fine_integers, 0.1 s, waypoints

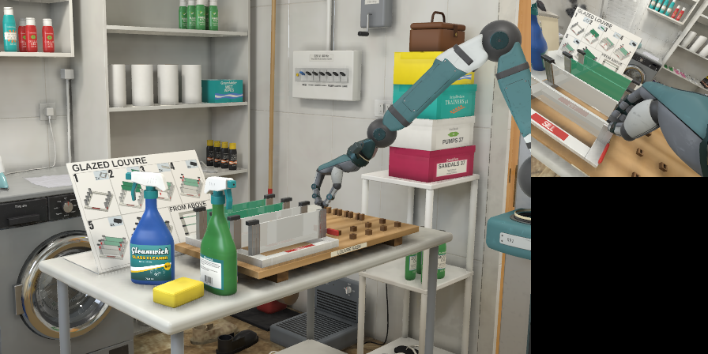R 322 -470 164, 34 -3 -94, 6 -100 5, 9, tips 15 35 124, 21 59 125, 4 58 125. Base. Camera 1628 661 520, -69 -71 -17, -72 69 1
32175,-46969,16423,30551,974,5310,863,1543,3503,12378,2138,5904,12493,427,5829,12540,0,0,0

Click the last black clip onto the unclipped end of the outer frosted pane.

32175,-46969,15823,30557,1146,5226,0,1720,5124,11815,2013,4881,12140,427,5029,12140,12,0,0
